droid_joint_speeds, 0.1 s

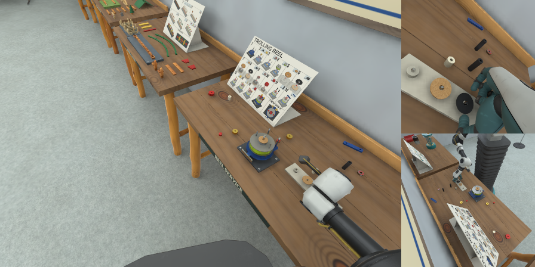R joints -26 44 108 2 -76 92, 286 -508 872, 0 0 -100, 34 -94 0, 30, tips 16 16 107, 16 78 107, 6 44 74, -10 40 66, -21 40 59. Torso joints 456. Base. Camera 66 -19 1555, 65 -11 -76, -18 -98 0

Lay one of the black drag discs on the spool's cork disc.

[0.05, -0.10, -0.07, -0.07, 0.03, -0.06, 0.68, 0.000, 0.000, 0.000, 0.000, 0.000, 0.000, 0.000, 0.000, 0.000, 0.000, 0.000, 0.000, 0.000, 0.000, 0.000, 0.000, 0.000, 0.000, 0.00]
